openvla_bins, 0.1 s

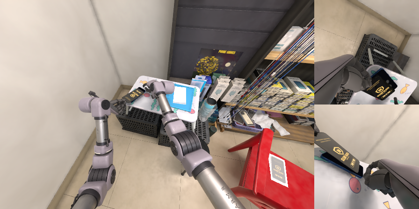R -55 -94 783, -19 38 91, -59 -78 21, 0, tips 32 78 94, 26 110 121, 5 40 64, -11 38 59, -27 36 54. L -218 -22 683, 63 -45 64, 22 -68 -70, 0, tips 15 -43 124, 21 -53 125, 5 -52 125, -12 -43 56, -28 -40 51. Base. Head -3 53. Camera 1150, 0 -60 -80

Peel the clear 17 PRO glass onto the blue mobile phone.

127 129 126 128 127 127 0 128 128 128 128 128 128 128 128 128 128 128 128 128 128 128 128 124 130 123 127 130 0 128 128 128 128 128 128 128 128 128 128 128 128 128 128 128 128 128 128 128 128
